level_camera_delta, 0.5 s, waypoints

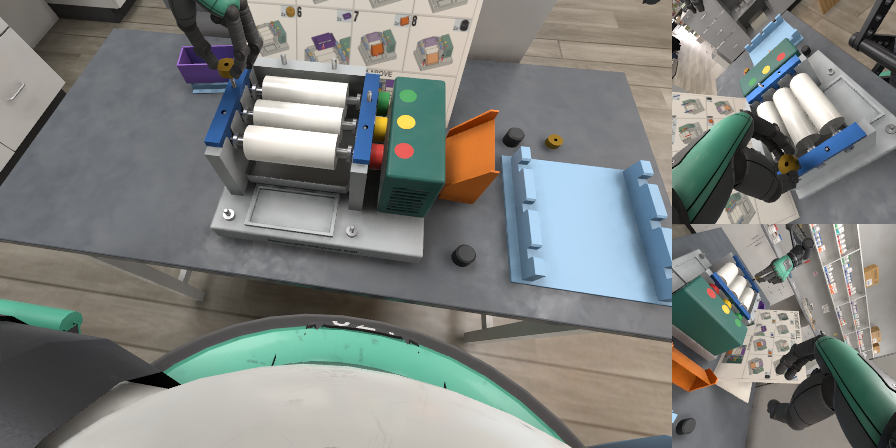R 334 174 320, -13 87 49, -93 -27 24, 33, tips 15 23 125, 23 71 125, 6 71 125, -10 40 66, -22 39 60. L -156 276 369, -12 99 1, -98 -12 16, 18, tips 15 -29 124, 24 -62 125, 6 -64 125, -11 -43 56, -22 -42 51. Base. Head 9 60. Camera 1297, -1 91 41, 100 2 0

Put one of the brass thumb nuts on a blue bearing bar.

R500500500500500500499t500500500i500500500m500500500r500500500l500500500 L500508498500500500485t500479493i499509497m500512495r500500500l500500500 B500500500
